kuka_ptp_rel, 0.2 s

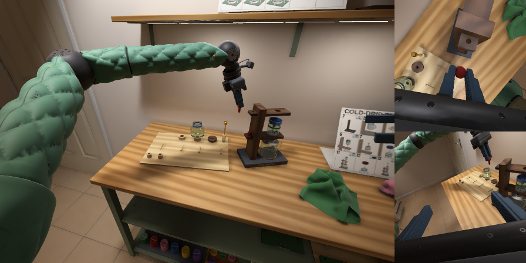R joints 33 51 -1 129 -68 69 -16, 600 -248 400, 23 93 -28, 96 -26 -7, 110. L joints 107 37 -97 94 -75 72 -5, 861 82 317, 17 -30 -94, -87 -49 0, 19. Torso joints 593. Camera 148 27 595, 81 28 -52, 32 -95 0

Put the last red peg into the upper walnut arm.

R: PTP_REL {A1 0.15, A2 0.02, A3 -0.08, A4 0.07, A5 -0.04, A6 -0.02, A7 0.15}
L: PTP_REL {A1 0.45, A2 -2.90, A3 0.13, A4 -2.87, A5 1.57, A6 0.17, A7 -2.34}
L: GRIP(0.0)
